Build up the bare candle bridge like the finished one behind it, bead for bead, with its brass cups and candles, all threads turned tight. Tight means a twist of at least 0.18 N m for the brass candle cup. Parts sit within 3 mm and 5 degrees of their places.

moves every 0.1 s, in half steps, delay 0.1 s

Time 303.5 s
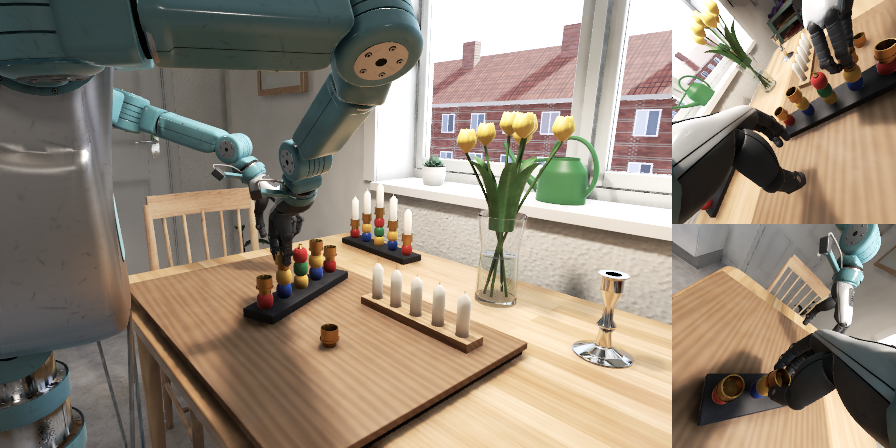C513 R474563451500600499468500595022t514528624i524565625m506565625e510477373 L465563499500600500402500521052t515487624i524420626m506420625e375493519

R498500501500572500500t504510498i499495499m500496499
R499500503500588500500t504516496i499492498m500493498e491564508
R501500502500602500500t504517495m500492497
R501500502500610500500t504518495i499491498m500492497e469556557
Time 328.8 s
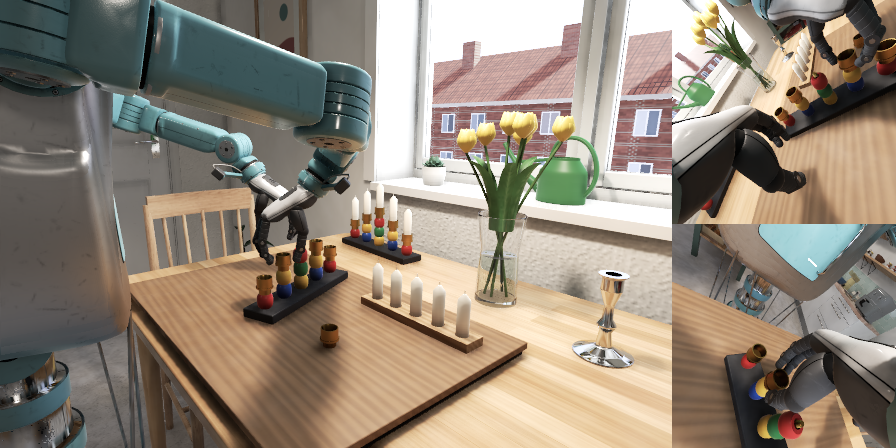C513 R474562452499600500401499488035t515522625i524572626m507572625e499496391 L465563499500600500402500521052t515487624i524420626m506420625e375493519

Rt500506500i500494500m500495500
R500500500499504498500
R500500500499506498500t500505500i500494500m500495500
R500500500500508500500t500505500i500495500m500495500
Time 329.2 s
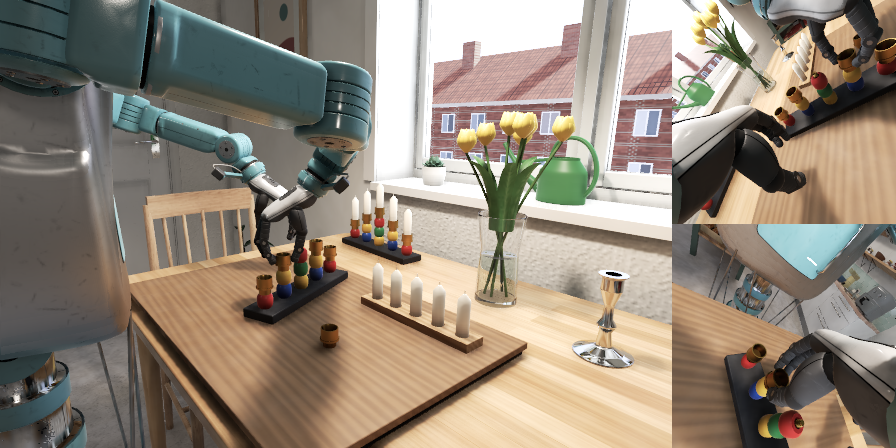C513 R474562452500600499401500490026t515526625i524567626m507567625e499496391 L465563499500600500402500521052t515487624i524420626m506420625e375493519

R500500500500516500500t501510497i499495498m499496498
R500500500500524500500t502522492i498489496m499491496
R500500500502550499500t504530488i497486495m499488494e527494455
R500500500502582499500t503527490i498487496
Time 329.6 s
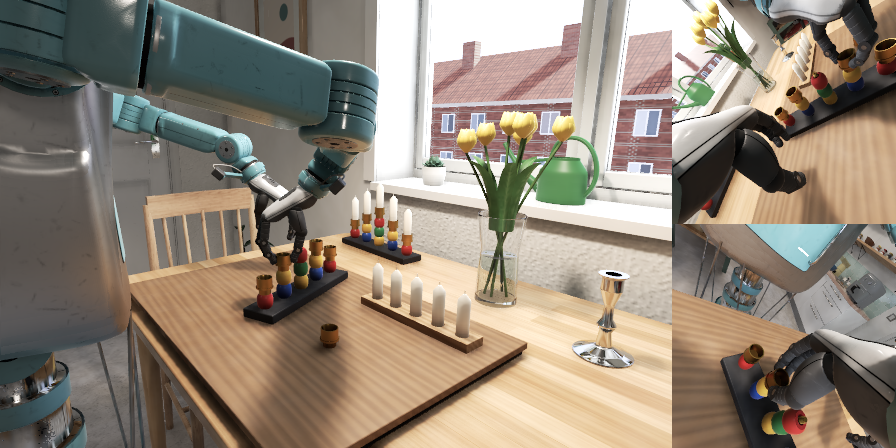C513 R475563452500600499400500504021t515529624i524564625m506565625e501496388 L465563499500600500402500521052t515487624i524420626m506420625e375493519

R500500500500598500500t503525491m500488495e539478422
R500500500501598502500t503528489i498486495m500487494e532460438
R500500500501586502500t505530488i497485495m500486494
R500498500501566502500t505531488i497484495m499485494e513446483
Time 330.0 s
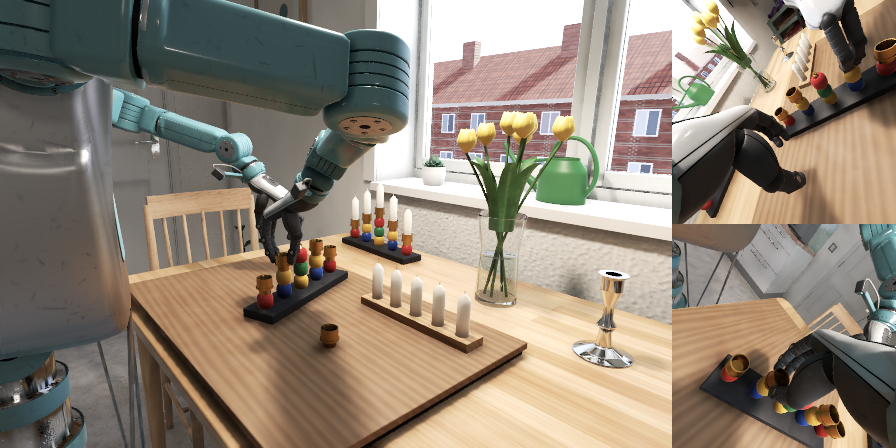C513 R475563451500600500425501566021t514529624i524564625m507565625e508491374 L465563499500600500402500521052t515487624i524420626m506420625e375493519

R501498502500552500500t506530488i497485495
R499500503500548500500t506527490i498486496m499486495
R500500500498548501500t505520494i498490497m500490496e497454514
R497500499498550501500t505522493
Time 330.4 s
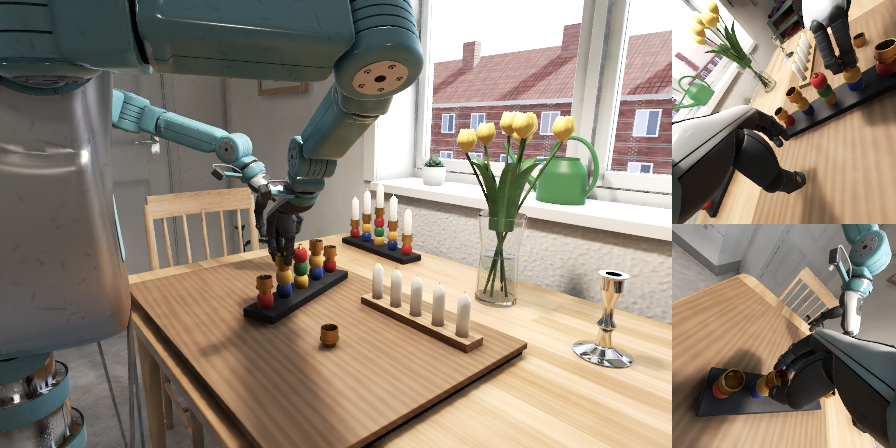C513 R475563451500600500455500590021t513529624i524563625m506565625e510480372 L465563499500600500402500521052t515487624i524420626m506420625e375493519

R498500501498558501500t505517495i498492497m500491496
R500500500500564500500m499492497
R500500500500572500500t507518494m499491496
R501500502500588500500t508521493i498490497m499489496e489562509
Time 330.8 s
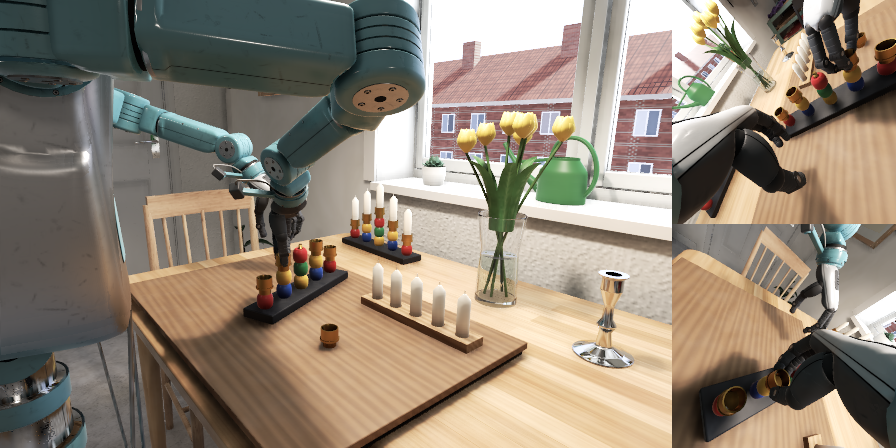C513 R474563451500600500495500600021t512529624i524564625m506566625e510485370 L466563499500600500402500521052t515487624i524420626m506420625e375493519

R501500502500604500500t509524492i498488497m499487495
R501498502500612500500t510526491i498487496m499486494e469554557
R503498501500612500500i497488496
R503498501500612500500t514524492i497489496m500487494e450548575
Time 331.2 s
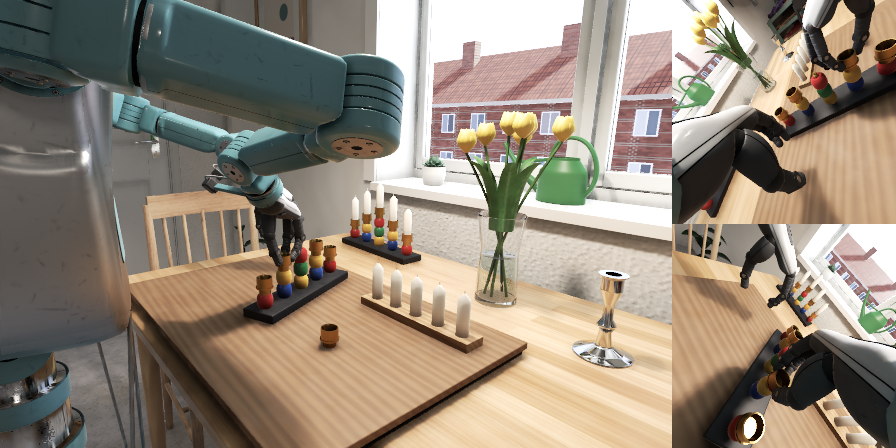C513 R474563452499600500563500578020t508530623i525562625m506565625e507497375 L465563499500600500402500521052t515487624i524420626m506420625e375493519

R501498502500612500500t516522493i497490497m500489496
R500500500497612499500t518521494i497491497m500491496e439532577
R499500498497596499500t518520494i497492497e450504568
R497500502497554499500t518518495m499494497
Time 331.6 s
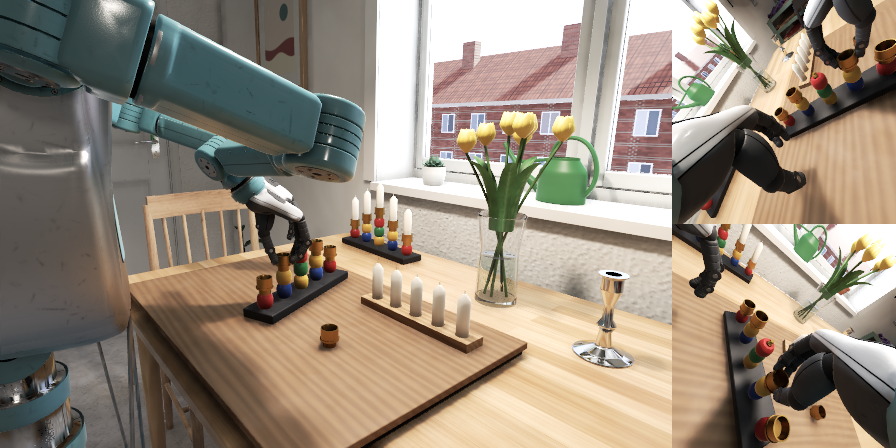C513 R475563451500600501599500512018t506530623i524563625m506563624e496506390 L465563499500600500402500521052t515487624i524420626m506420625e375493519

R498498504498520501500t518515496i498492497m499495498
Ri498491497
Rt517515496i498489497
Rt513514496i498491497m500497499
Rt507505499i499496499m500499500e500492507
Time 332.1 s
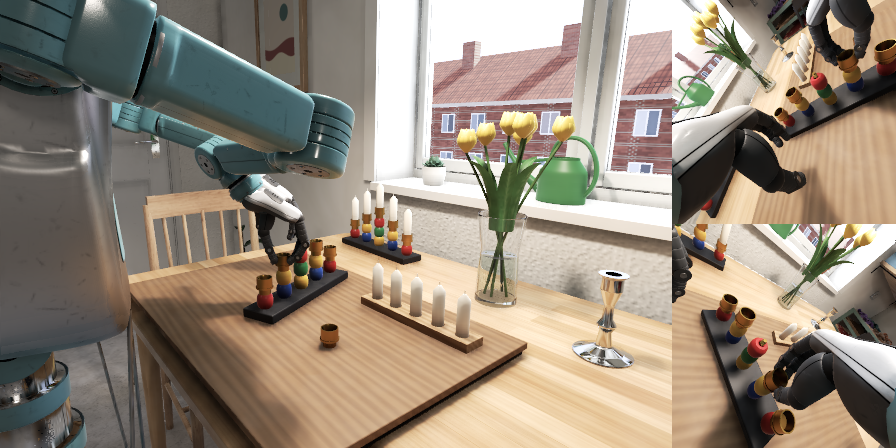C513 R475563451500600501600500498017t506531623i524564625m505562623e493505394 L466563499500600500402500521052t515487624i524420626m506420625e375493519

R499498506500498500500t500499500i501500500m500501500
R499498506498494501500i500501500m500501500e503482505
R498498504498488501500t502498500i500502500m500502500e507478503
R498500504498476501500t503498500i500503500m500502500 L499484498
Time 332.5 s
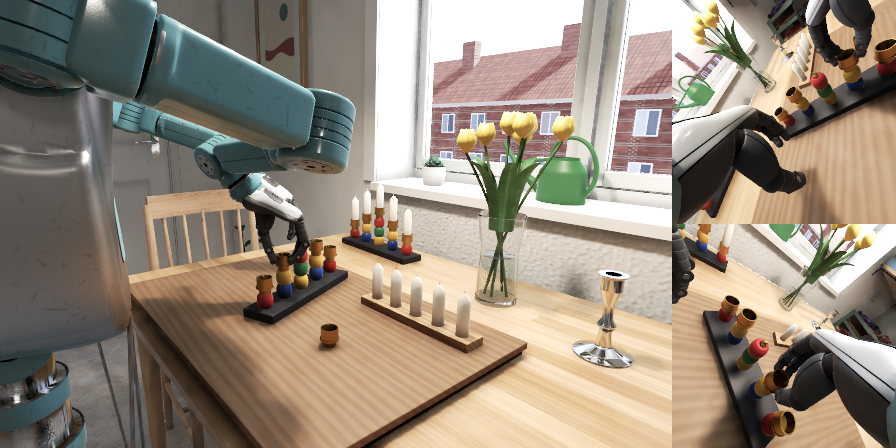C513 R475563451500600501600500500020t504530623i524565625m505563624e494503395 L465563499500600500402500521052t515487624i524420626m506420625e375493519

R498500501498460501500t503495501i500505500m500504500 L500462496
R500500500498434501500t507489501i500510500m501511500 L502442477
R502500499498410501500t509484501i500512500m501518500 L503434451
R504484495500428500500t507489501m501513501 L503448425e517476501
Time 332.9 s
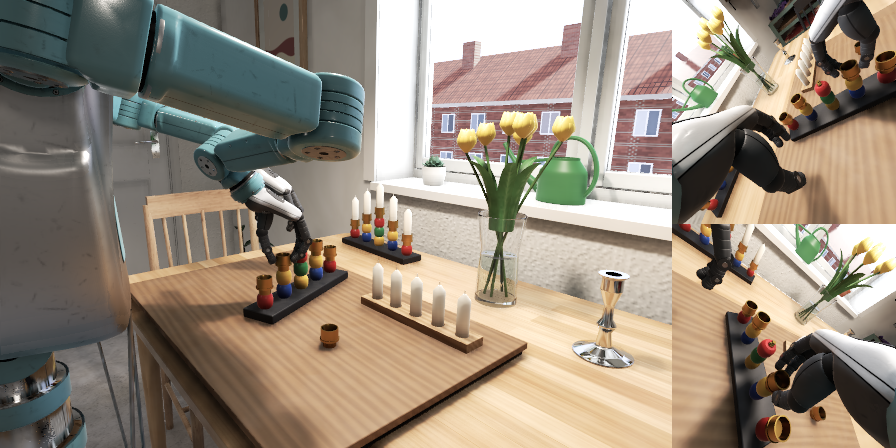C513 R474562452500600501598500522028t506526623i524569625m505567624e498499391 L465558498500600500402500521052t515487624i524420626m506420625e374491519

R512464493500466500500i500505500m500505501 L504472404
R540460485500488500500 L505498394
R572470472498492501500m500499500 L507512393
R595486460499492503500e536470410 L511520392
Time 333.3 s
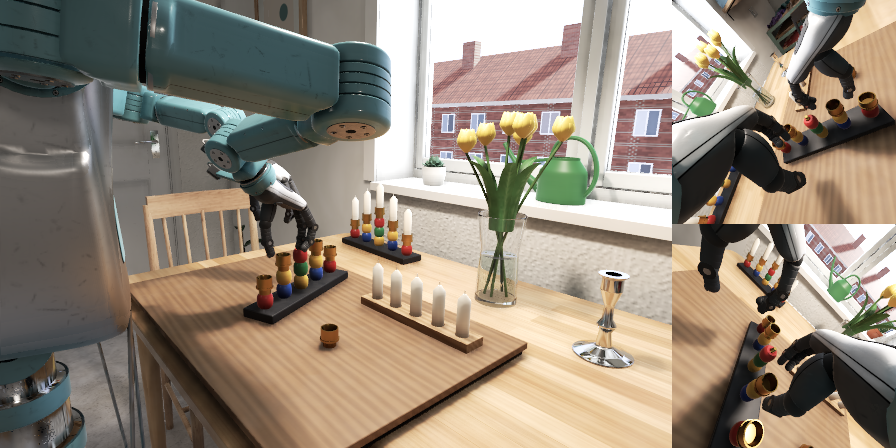C513 R478557450500600501580499560053t514513624i524580625m506581625e505492381 L466549479500600500402500521052t515487624i524420626m506420625e380489519

R603500458501492502500e529474407 L517524393
R605510457500492500500e522482409 L523526396
R607514456500492500500e513492414 L530526397
R608512457500492500500e509490419 L541524402
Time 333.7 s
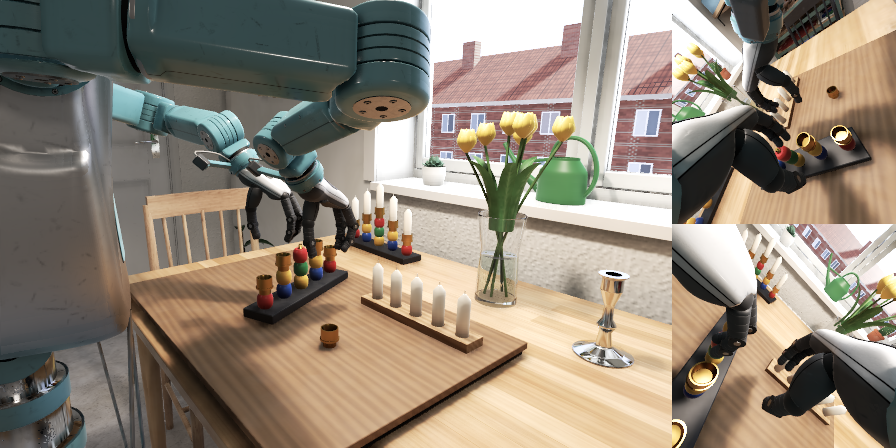C513 R499556442499600500576500565053t515513624i524580625m506580625e512486362 L470554456500600500402500521052t515487624i524420626m506420625e394496512

R607512456500490500500e504490430 L547524405
R605512457500490500500e500490439 L554524408
R605512457502492499500e498490447 L561524413
R600512460502492499500 L564526416
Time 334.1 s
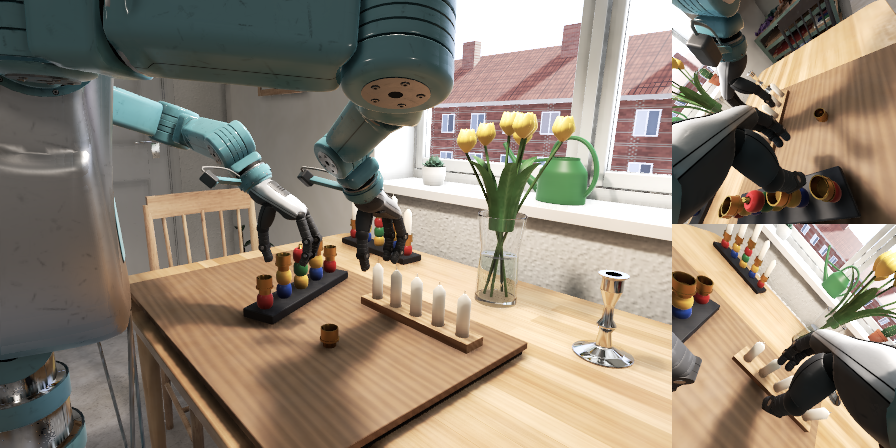C513 R521559433499600500571501570053t515513624i524580625m506580625e513484347 L479559436500600500402500521052t515487624i524420626m506420625e411502499

R590512463500492500500 L565528418
R569508471499494498500 L558534427e544534414
R548506480 L549542439e522550418
R527502490 L531544460e503554437
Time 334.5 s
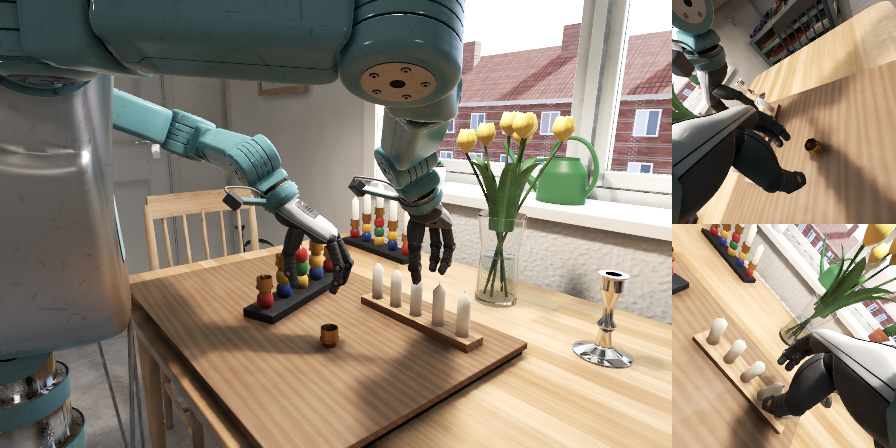C513 R539561425499600500568501574053t515513624i524580625m506580625e512483340 L491564420499600500402499521052t515487624i524420626m506420625e424508481

R510502496500500500500 L516538481e496540463
L506524494
hold
hold
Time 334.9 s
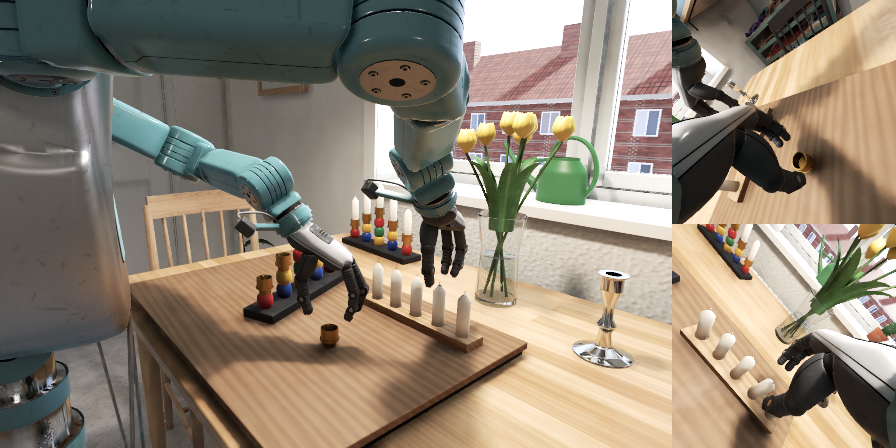C513 R543561423499600500567500574053t515513624i524580625m506580625e512483340 L497573413500600500402500521052t515487624i524420626m506420625e424516472

hold
hold
L501514502502500499500t500498500i500502500m500501500
L501528502t500493500i500507500m500507500
L498536501t500488500i500512500m500512500e490524487
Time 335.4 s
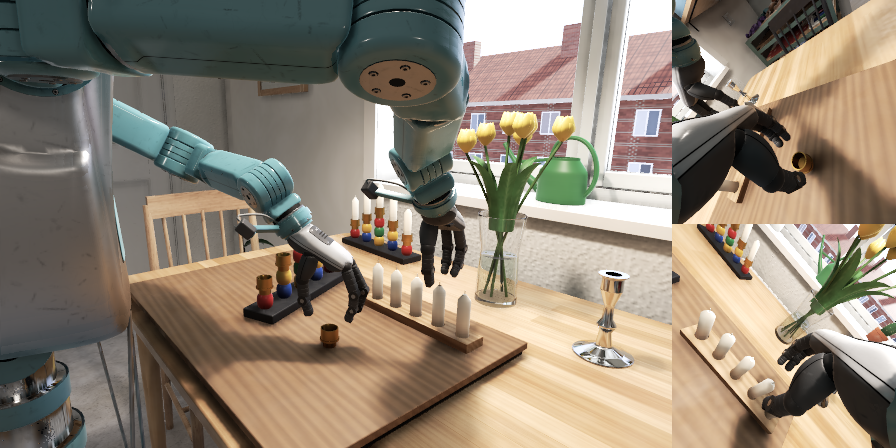C513 R543561423500600500567500574053t515513624i524580625m506580625e512483340 L497573413500600500402500521052t515487624i524420626m506420625e424516472

L498536501t500489500i500513500m500512500e485532483
L500530500t500490500i500506500m500505500e489526486
L500518500t500497500i500505500m500505500e495514491
L500508500t500497500i500502499
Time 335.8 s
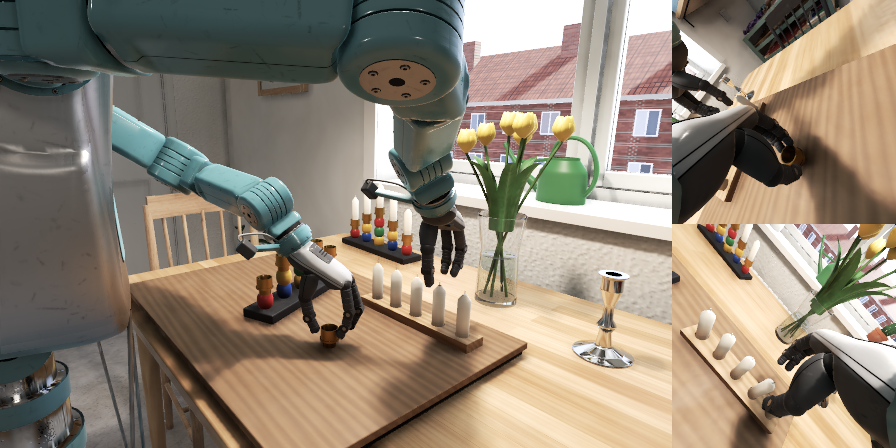C513 R543561423500600500567500574053t515513624i524580625m506580625e512483340 L497581413500600500402500521027t515475624i524432626m506432625e421522469

Lt500496499i499505499m500503499
Lt502483495i499510497m500507497
L499498503t503472489i498515495m499512494
L499482506501494502500t502476491i498513496m499510496
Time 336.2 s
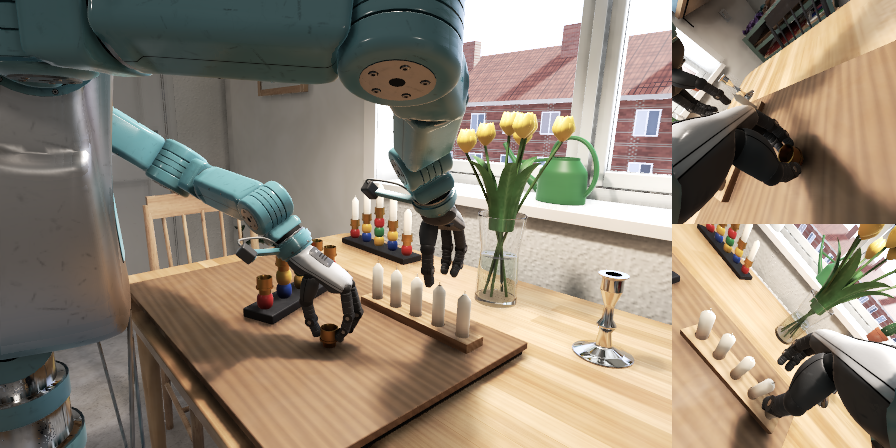C513 R543561423500600500567500574053t515513624i524580625m506580625e512483340 L497582413501600500402501521023t515473624i524434625m506435625e421522468

L497464514500488500500t502478492i498513496m499511495
L489452535500478500500t502480494m500511496e495486534
L483450560500470500500t502482495i498512497m500510496e490480548
L480450571500464500500t502485496i498510498m500509497e485482552
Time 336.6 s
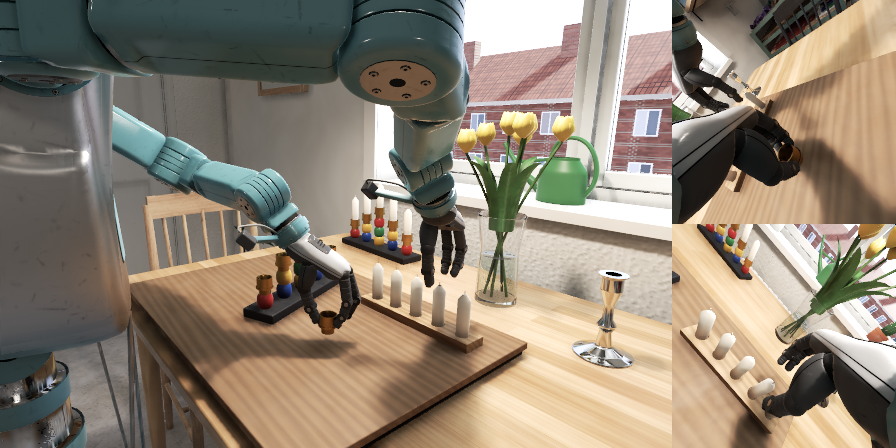C513 R543561423500600500567500574053t515513624i524580625m506580625e512483340 L496576417500600501401500512021t515470623i524435625m506435625e421521472

L478454575500464500500t501487497i499508498m500507498
R500500500 L479456576501464502500t501490497i499507498m500505498
L477458577501464502500t501493499i499505499m500503499
L477456577500462500500t501495499i499504499m500502499
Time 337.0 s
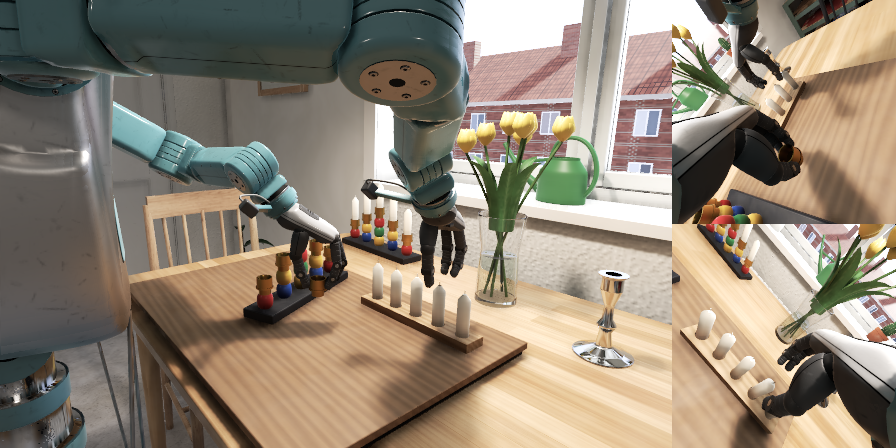C513 R543561423500600500567500574053t515513624i524580625m506580625e512483340 L491566432500600500401500486021t515472624i524436626m506435625e416518483

L477456577500462500500t501496499i499503499m500501499
L479456576501464502500t501497499e483482534
L478458575501464502500t500497499i500502499e483480534
L479464572500466500500t500494499i500504499e483484529
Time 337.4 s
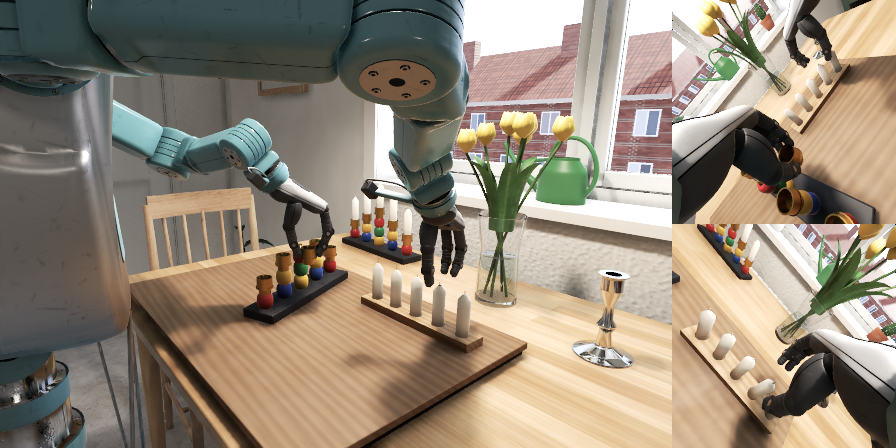C513 R543561424500600500567500574053t515513624i524580625m506580625e512483340 L486557448500600500408500460023t515473624i524435626m506435625e412516490

L481470568500468500500t501489497i499506498m500503499e481488526
L485486552501478502500t502484496i499508498m500506498e485494518
L489502532501486502500e488500512
L495508515i499509498m500507498
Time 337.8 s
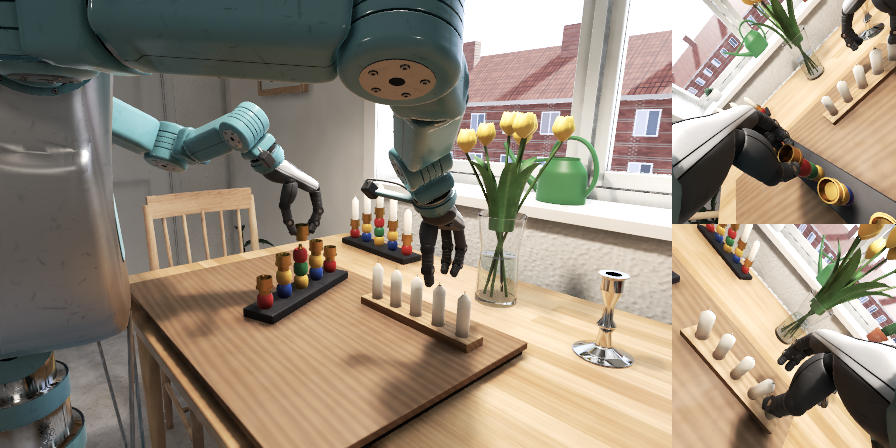C513 R543561424500600500567500574053t515513624i524580625m506580625e512483340 L482551462500600500419500441022t515472624i524435625m506435625e408513496

hold
L500500500t501488497i498508498m500506498
Lt501490497i498507498m500505498
Lt501492498i498506498m500504498
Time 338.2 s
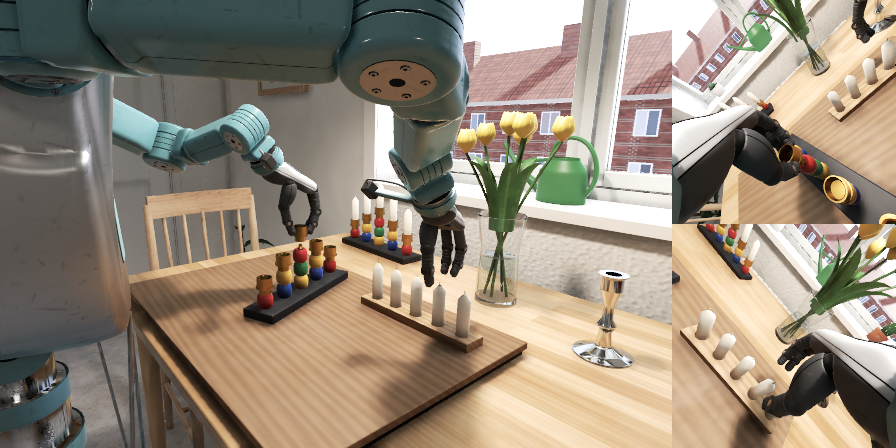C513 R543561424500600500567500574053t515513624i524580625m506580625e512483340 L482552464499600500421500439021t515472624i525436626m506435625e407514497

Lt501495499i499505499m500503499
L499504498i499504499m500502499
L499508498499498498500t501493498
L499512498
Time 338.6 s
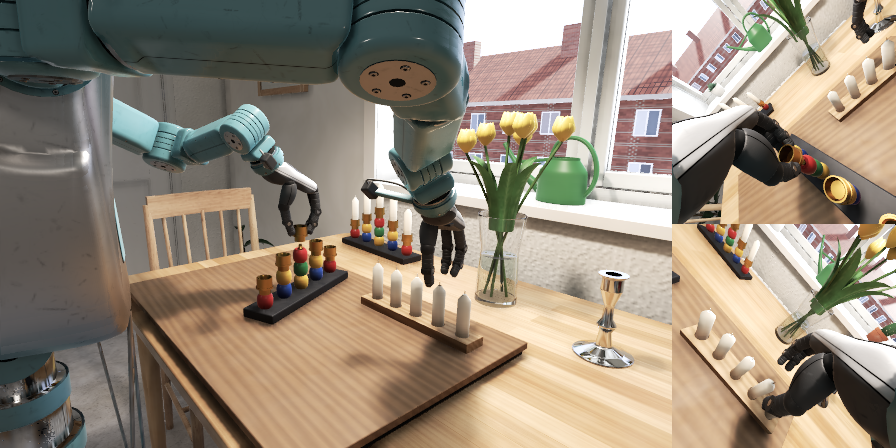C513 R543561424500600500567500574053t515513624i524580625m506580625e512483340 L482552464499600500421500439022t515473624i524435626m506435625e407514497

L500514500
L500514500t500491498i499506498m500504499
L500510500500506500500t501488497i499508498m500505498
L502506499500514500500t501486497m500506498
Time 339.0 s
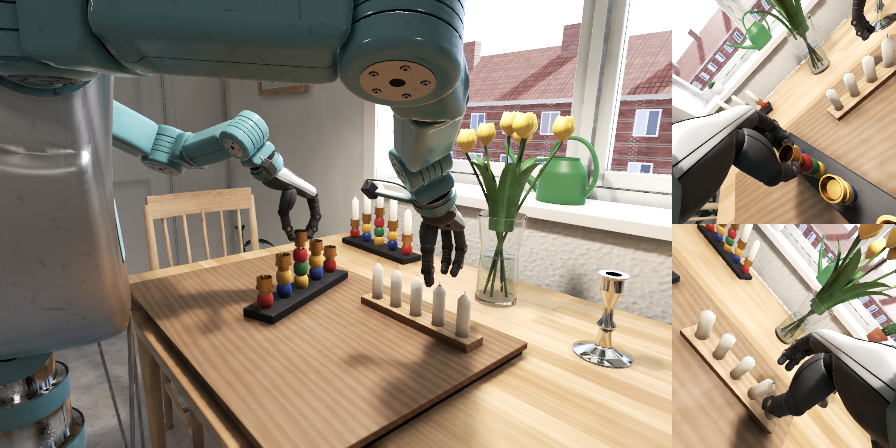C513 R543561424500600500567500574053t515513624i524580625m506580625e512483340 L482555464500600500421500438022t515472624i524435626m506435625e406515496

L502502499500540500500i499508498
L502502499501574502500
L500502500501598502500t501488497i499506498m500505499e454466552
L500502500498606501500t501490498i499505499m500504499
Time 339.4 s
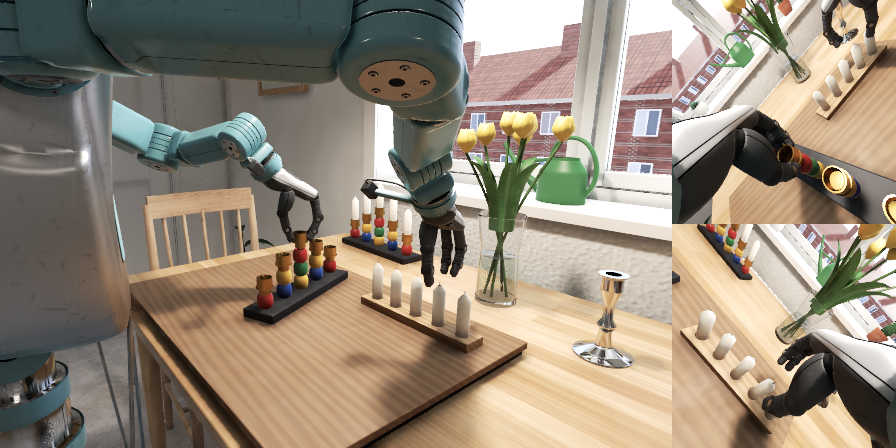C513 R543561424500600500567500574053t515513624i524580625m506580625e512483340 L482555464500600501407500463022t515473624i524436625m506436625e402513501

L500504500498604501500t501492498i499504499m500503499
L500504500498596501500t501493498m500502499e495456522
L500502500500590500500t501494499i500503499m500501500
L501502502499588498500t501495499
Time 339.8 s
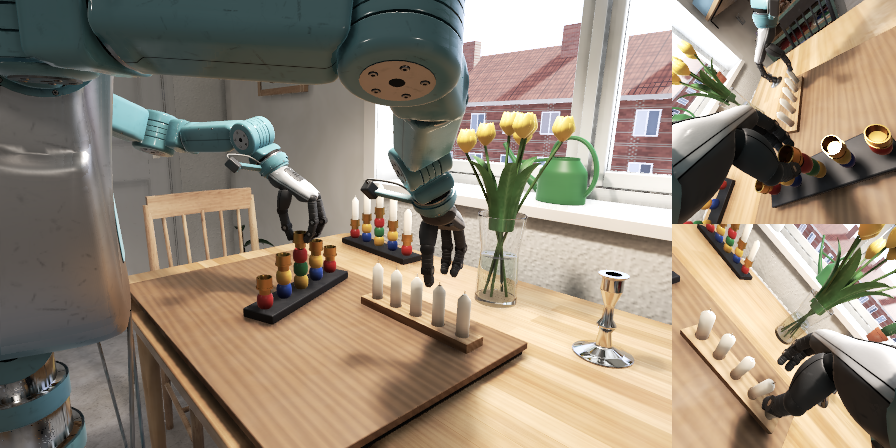C513 R543561424500600500567500574053t515513624i524580625m506580625e512483340 L482555464500600501404499528022t515473624i524436626m506435625e397505508

L501502502498590501500t500491498i499505499m500502499
L500502500498596501500m500503499
L500502500500602500500
L500502500500606500500e582486438
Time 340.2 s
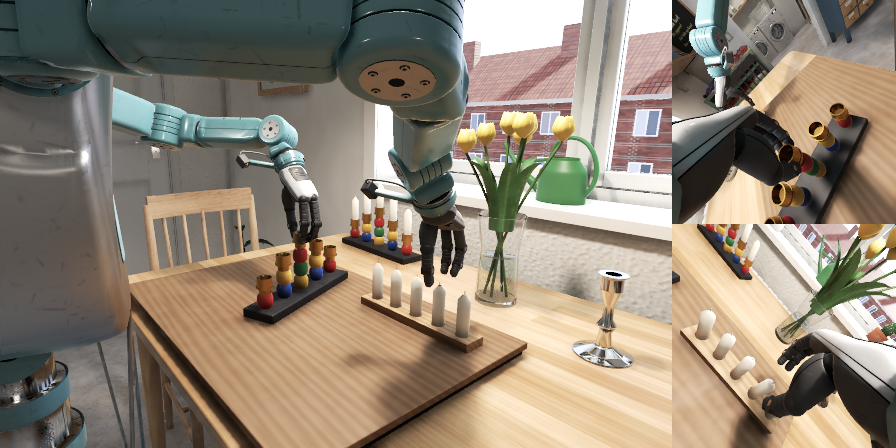C513 R543561423500600500567500574053t515513624i524580625m506580625e512483340 L482555464500600500447500585022t516472624i524435626m506435625e404503505

L500502500500606500500
L500502500501604502500
L502502499501602502500t499493498
L500502500501578502500
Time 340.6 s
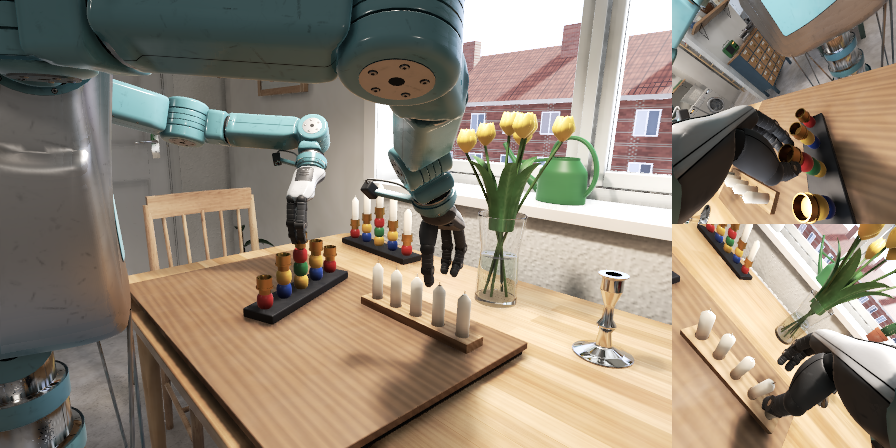C513 R543561424500600500567500574053t515513624i524580625m506580625e512483340 L482555464501600499520500598022t516472624i524435626m506435625e421499490

L500500500503540501500
hold
Lt498491498i499506498
hold
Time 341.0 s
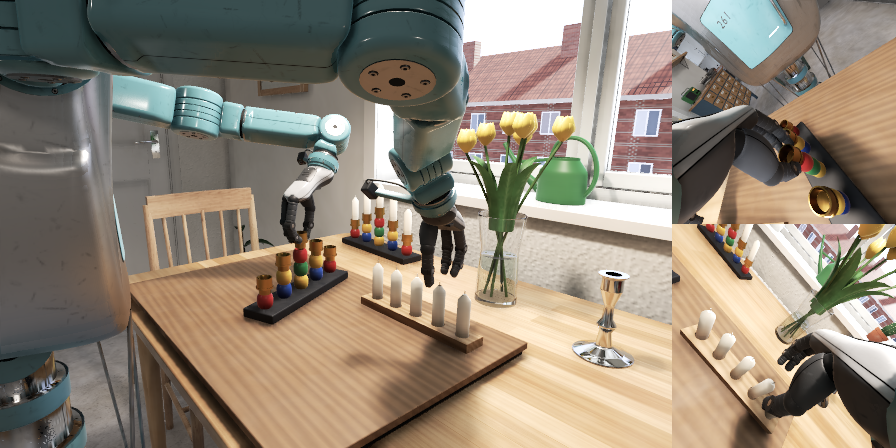C513 R543561424500600500567500574053t515513624i524580625m506580625e512483340 L482555464500600500553500585022t516472624i524435626m506435625e430496477

L500502500500498500500t499493499i500505499
L500502500500496500500t500498500i500502500m500501500
L500502500500490500500t501501500i500499500m500499500
L500502500500472500500t501501500i499498500m500498500e477506542
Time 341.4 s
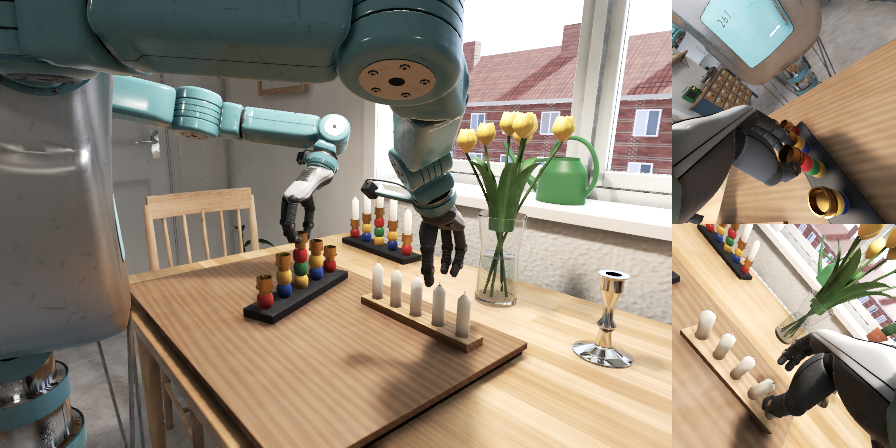C513 R543561424500600500567500574053t515513624i524580625m506580625e512483340 L482555464500600500552500585022t515473624i524435626m506435625e430496477

L501502502500450500500t500502500i499498500m500498500
L501500502500426500500t500502500i500498500m500497500
L500500500500406500500t500505500i500494500m500495500
L498500501499398498500t500504500i500494499e409518589
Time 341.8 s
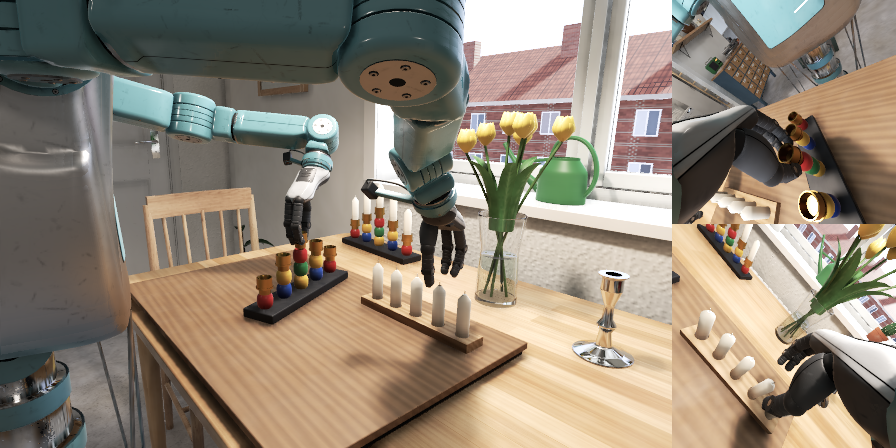C513 R543561423500600500567500574053t515513624i524580625m506580625e512483340 L482556464500600501528499596027t515474624i523433626m506433625e422499489

L498500501499396498500t500502500i500496499
L500500500497400499500i500499500
L499500498497404499500i500501500
L499498498499408498500
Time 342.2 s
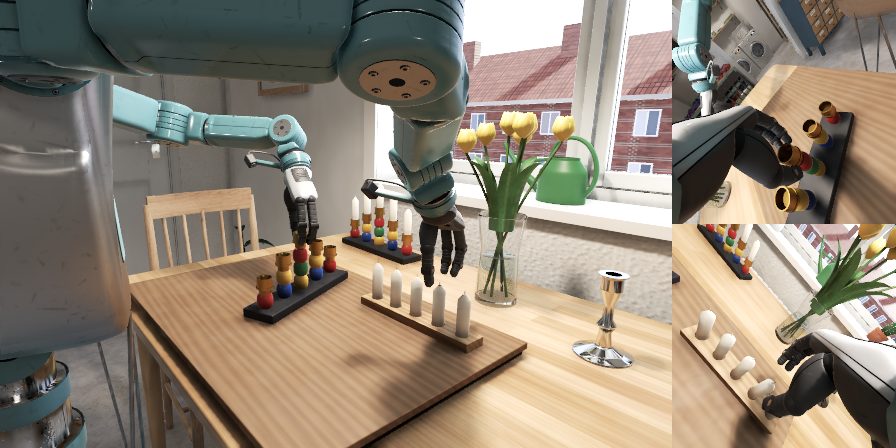C513 R543561424500600500567500574053t515513624i524580625m506580625e512483340 L482556464500600501449499586035t515478624i524427625m506429625e405501505

L499498498499410498500
L499500498498412501500
L502500499498408501500
L503500501499404498500
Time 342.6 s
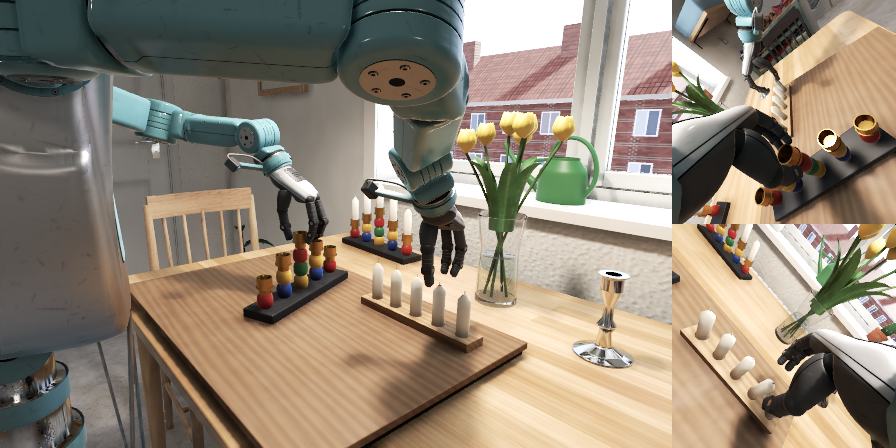C513 R543561424500600500567500574053t515513624i524580625m506580625e512483340 L482556464499600501407499538035t515478624i524428625m506429625e398500509

L503498501501400497500
L503500501502396499500
L503500501500394500500
L501500502500394500500
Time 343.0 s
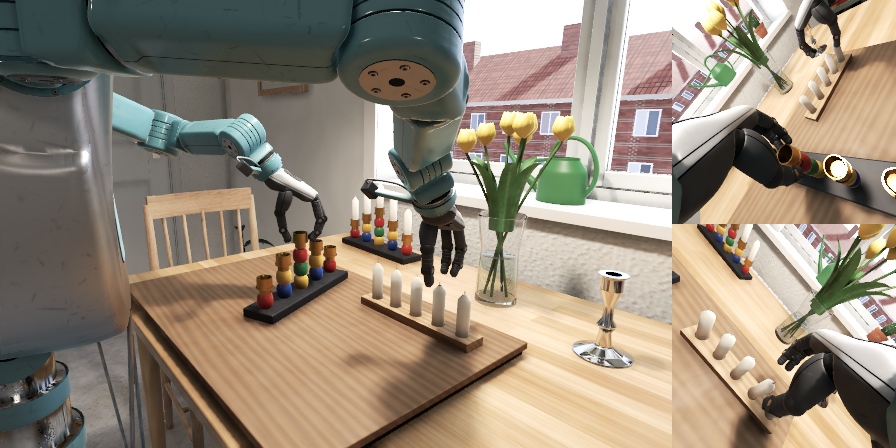C513 R543561424500600500567500574053t515513624i524580625m506580625e512483340 L482555464500600500405500468035t515478624i524428625m506429625e402507504

L500500500500396500500e564526428
L500500500501408502500
L499500498501446502500
L497500499503480501500
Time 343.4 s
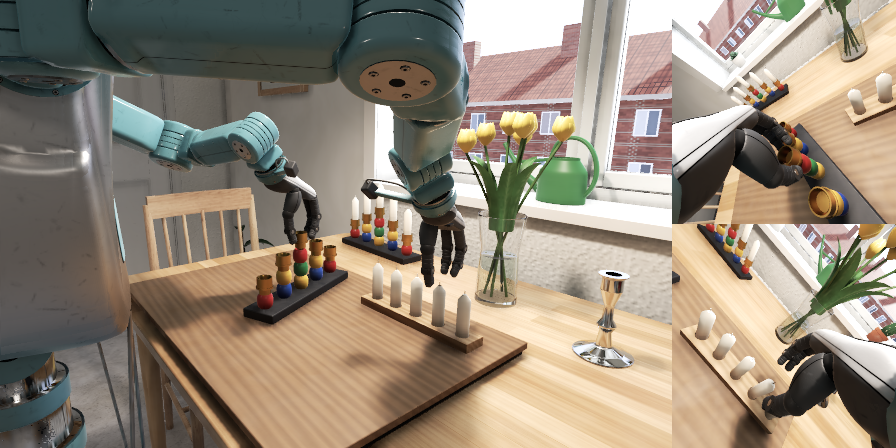C513 R543561423500600500567500574053t515513624i524580625m506580625e512483340 L482555464501600499450499413035t515478624i524428625m506429625e414513490

L498502501
hold
Lt500499500m500501500
L500500500498502501500t500495500i500505500m500505500
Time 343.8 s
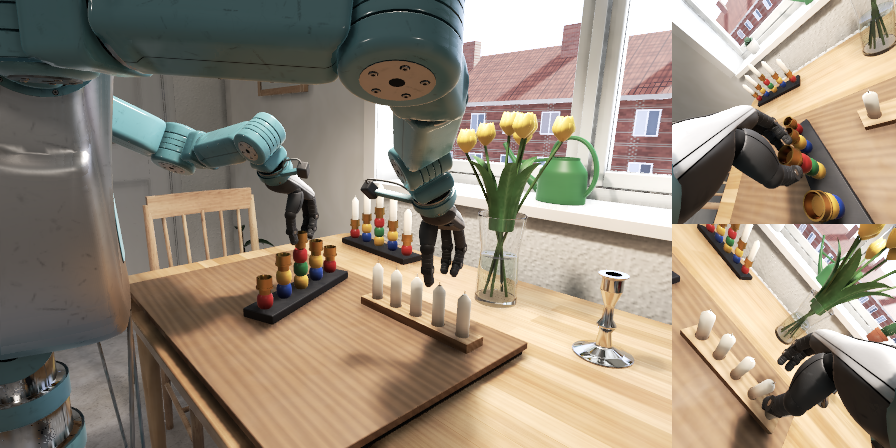C513 R543561424500600500567500574053t515513624i524580625m506580625e512483340 L482555464501600500458501409035t515478624i524428625m506429625e415514488

L500500500498504501500
L500500500500506500500t500496500m500505500
L500500500500508500500t499500500i501500500m500501500
L501500502500516500500t501490497i500504499m500504498
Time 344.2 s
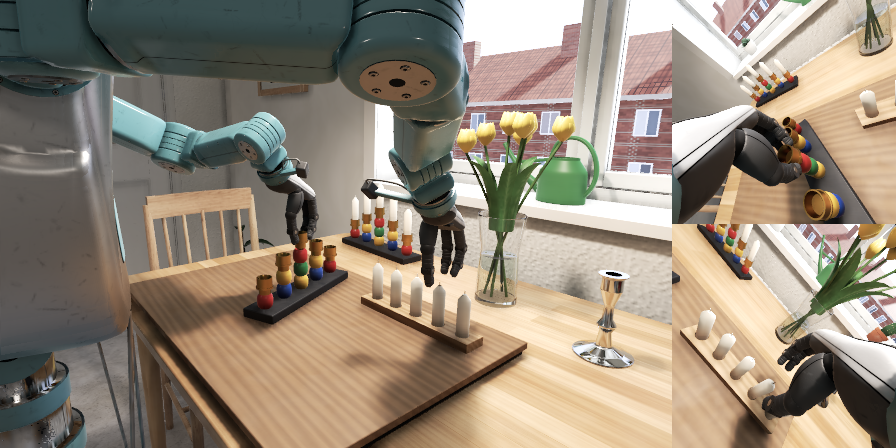C513 R543561424500600500567500574053t515513624i524580625m506580625e512483340 L482555464500600500457500410027t515474624i524432625m506433625e415514488

L500500500500524500500t502477493i499510497m500510496
L500500500500550500500t502480494i498509498m500509497
L501500502500582500500t501481494i499507498m500509496e452474560
L501500502500602500500t501478493i499508498m500511496
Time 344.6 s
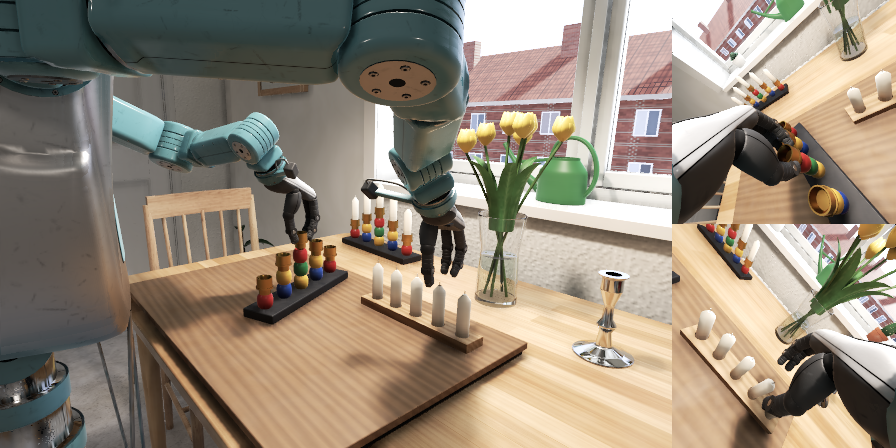C513 R543561423500600500567500574053t515513624i524580625m506580625e512483340 L482556464500600500438500421021t516471624i524436624m506434625e412513493

L501500502500606500500t501476491m500511495
L501500502500606500500t501473490i498511497m499514495e448464553
L501500502498608501500
L501500502498602501500t501476492i498510497m500513495e479452531
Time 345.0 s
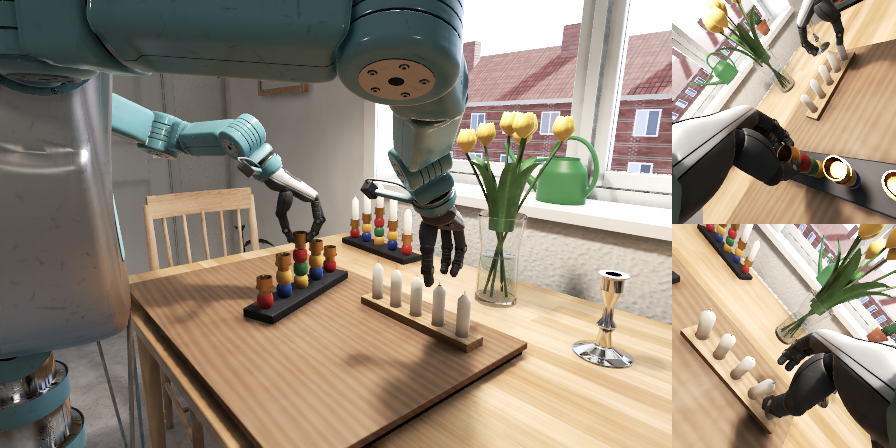C513 R543561424500600500567500574053t515513624i524580625m506580625e512483340 L482556464499600501401500484021t516471624i524436625m506434625e400506506

L501500502497590499500t500479493i499508497m501511496
L501500502500584500500t500483495i499506498m501509497
L501500502500582500500t499486496i499504499m500507498
L503500501500582500500t499488497i499504499
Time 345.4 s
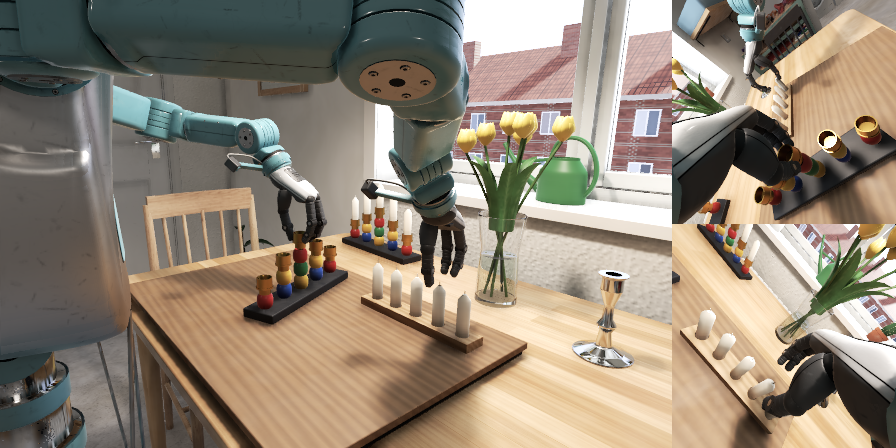C513 R543561424500600500567500574053t515513624i524580625m506580625e512483340 L482555464500600501413499550021t516471624i524436625m506434625e398498510

L503500501498588501500t499490497i500503499m500506498
L503500501498598501500
L503500501498604501500t498489497
L502500499500608500500t498487497i499505499m500508497
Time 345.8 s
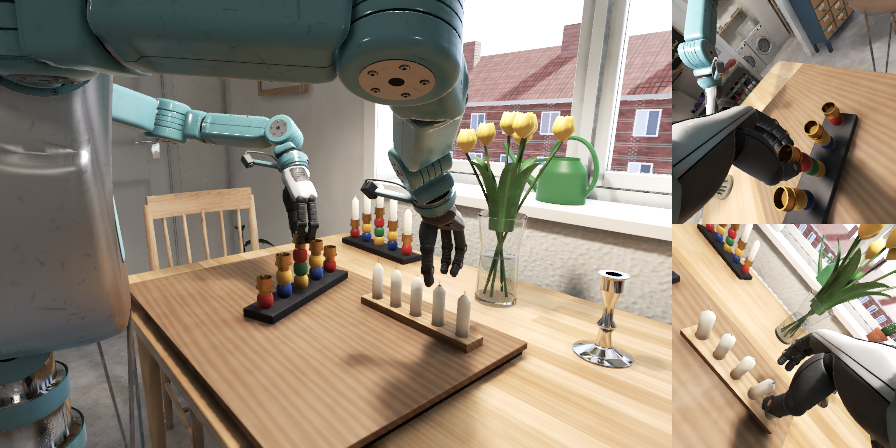C513 R543561423500600500567500574053t515513624i524580625m506580625e512483340 L482555464500600500460500592022t517472624i524435625m506434625e407500504

L502500499500606500500t498484495i499507498m499509496e594476409
L502500499501602502500t498483495m499510496
L502500499501584502500t498484495
L501500497500548500500t498485496
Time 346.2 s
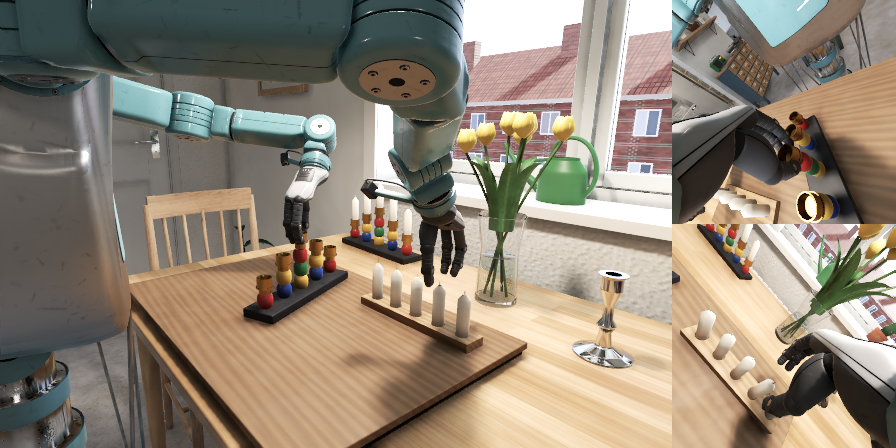C513 R543561424500600500567500574053t515513624i524580625m506580625e512483340 L482556464500600500534500594021t517471624i524435625m506434625e425497486

hold
hold
Lt498486496i499506499m500509497
Lt498490497i499504499m500506498
